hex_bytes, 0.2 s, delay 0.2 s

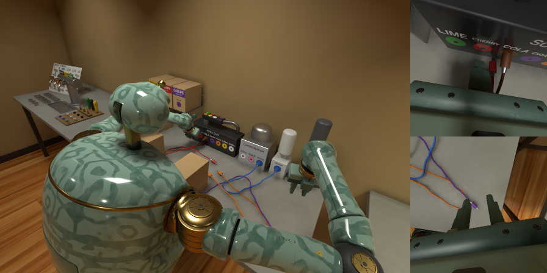R 360 530 526, 7 97 24, 96 0 -28, 30. L -24 678 1113, 34 81 47, 80 1 -60, 0. Base. Camera 732, 2 51 86, 100 -4 0

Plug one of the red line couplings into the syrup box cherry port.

800800800800800800B9383B7FC827800800800FFF800800800
